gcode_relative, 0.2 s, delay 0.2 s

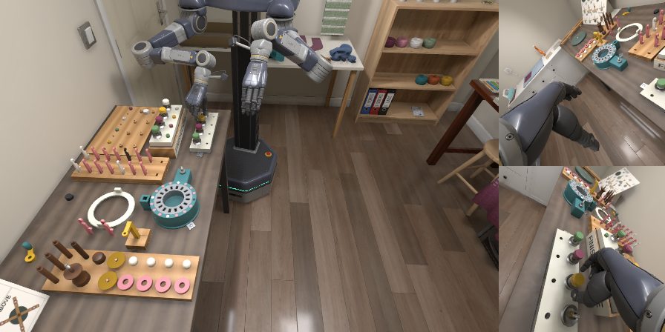R 466 -47 920, 0 0 -100, 99 -15 0, 27, tips 15 18 124, 15 75 125, 7 44 70, -10 41 61, -21 39 57. L 559 204 1097, 0 0 -100, -100 0 0, 96, tips 15 12 123, 21 -106 124, 4 -106 125, -13 -107 122, -28 -104 102. Base. Camera 1361 421 1629, -67 -18 -72, -27 96 1

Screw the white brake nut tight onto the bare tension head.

T1 G91 G1 X0.4 Y-0.1 Z6.5 A0.0 B0.0 C0.0 S26.0
T1 M100 (ring) 0.1 0.9 0.5
M100 (base) 0.0 -0.1 0.0
